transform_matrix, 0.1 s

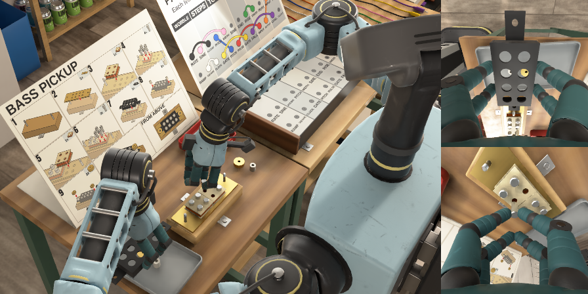R 417 -8 90, 18 18 -97, -71 70 0, 7, tips 18 -11 130, 19 12 131, -19 6 128, -19 -6 129. L 393 192 100, 0 0 -100, 100 1 0, 48, tips 19 32 130, 19 -32 131, -19 -32 131, -19 32 131. Base. Camera -73 584 1016, 40 -55 -73, -80 -60 1
right matrix: -0.681 -0.710 0.179 0.417 -0.686 0.704 0.183 -0.008 -0.256 0.002 -0.967 0.090; gripper: 0.007; thumb: 0.018 -0.011 0.130; index: 0.019 0.012 0.131; middle: -0.019 0.006 0.128; ring: -0.019 -0.006 0.129
left matrix: -0.009 1.000 0.000 0.393 1.000 0.009 -0.003 0.192 -0.003 0.000 -1.000 0.100; gripper: 0.048; thumb: 0.019 0.032 0.130; index: 0.019 -0.032 0.131; middle: -0.019 -0.032 0.131; ring: -0.019 0.032 0.131
base: 0.000 0.000 0.000

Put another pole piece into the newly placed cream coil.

right matrix: -0.681 -0.710 0.179 0.415 -0.686 0.704 0.183 -0.009 -0.256 0.002 -0.967 0.088; gripper: 0.000; thumb: 0.018 -0.003 0.127; index: 0.019 -0.001 0.125; middle: -0.019 0.000 0.126; ring: -0.019 0.000 0.126
left matrix: -0.009 1.000 0.000 0.393 1.000 0.009 -0.002 0.192 -0.002 0.000 -1.000 0.100; gripper: 0.033; thumb: 0.019 0.021 0.128; index: 0.019 -0.013 0.126; middle: -0.019 -0.013 0.126; ring: -0.019 0.013 0.126
